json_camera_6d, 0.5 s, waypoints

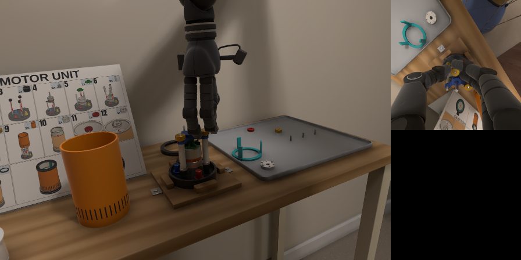R 24 -6 547, 8 94 32, -30 33 -89, 9, tips 0 -22 175, 15 0 172, -15 20 178. Base. Camera 307, -7 -94 -32
{"arm": {"position": [0.024, -0.006, 0.547], "rotation": [0.951, 0.030, -0.307, -0.299, 0.332, -0.895], "gripper": 0.009, "thumb": [0.000, -0.022, 0.175], "index": [0.015, 0.000, 0.172], "middle": [-0.015, 0.020, 0.178]}, "base": [0.000, 0.000, 0.000]}

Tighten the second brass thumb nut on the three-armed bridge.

{"arm": {"position": [0.023, -0.009, 0.553], "rotation": [0.818, -0.240, 0.523, 0.571, 0.227, -0.789], "gripper": 0.007, "thumb": [0.000, -0.020, 0.175], "index": [0.015, -0.001, 0.172], "middle": [-0.015, 0.019, 0.178]}, "base": [0.000, 0.000, 0.000]}
